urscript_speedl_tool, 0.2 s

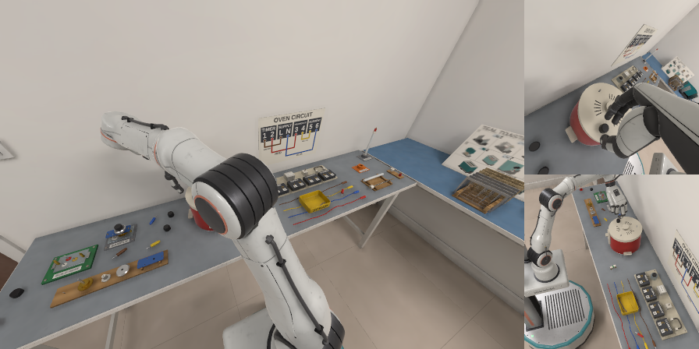R -292 460 518, -5 100 -8, 76 9 65, 35, tips 22 38 177, 34 94 178, 9 95 178, -14 57 93, -30 55 84. Camera 682, 0 61 79, 100 0 0

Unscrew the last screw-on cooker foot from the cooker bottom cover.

speedl(in_tool([-0.048, 0.039, 0.031, -0.27, 0.16, 0.43]), a=5)
rq_move(190)
set_thumb([0.000, 0.000, 0.000])
set_index([0.000, 0.000, 0.000])
set_middle([0.000, 0.000, 0.000])
set_ring([0.000, 0.000, 0.000])
set_little([0.000, 0.000, 0.000])
